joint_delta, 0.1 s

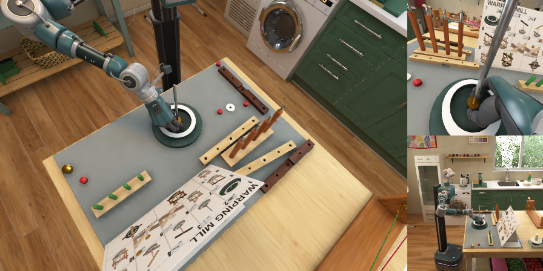R joints 80 69 -100 115 54 -34 72, 526 -169 47, 1 42 -91, 100 -1 0, 24, tips 16 27 124, 24 66 125, 6 66 125, -10 42 56, -22 42 51. Torso joints 720. Base. Camera 882 -275 726, -35 24 -91, 40 91 9

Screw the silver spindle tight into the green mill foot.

R376484632560321327751485t501516495i499492498m500490497r500500500l500500500 B500500500
